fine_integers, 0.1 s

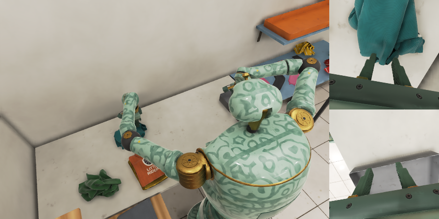R 401 -236 992, 0 0 -100, 100 1 0, 50. L 615 318 884, 1 0 -100, 100 1 1, 35. Base. Camera -216 424 1914, 62 -22 -75, -40 -91 -6
40082,-23588,99228,-22101,-22278,7,5043,61474,31783,88444,22066,22301,73,3529,0,0,0

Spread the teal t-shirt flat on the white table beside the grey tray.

40081,-23591,99227,-22101,-22280,5,5043,61359,32055,87484,22063,22299,76,3530,0,2,-3
